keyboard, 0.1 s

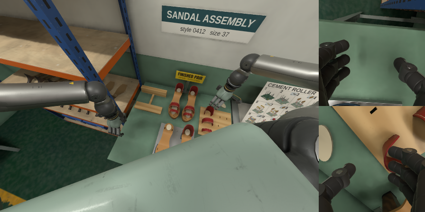R 393 609 398, -2 100 -3, -76 -3 -65, 48, tips 0 -34 145, 23 32 147, 0 32 147, -23 32 147. L -226 605 232, -1 100 0, 27 0 96, 65, tips 0 42 145, 23 -41 146, 0 -41 147, -23 -41 147. Base. Head -19 58. Camera 702, 0 85 53, 100 0 0

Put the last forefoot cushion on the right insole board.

R> d20 f6 w9 e3
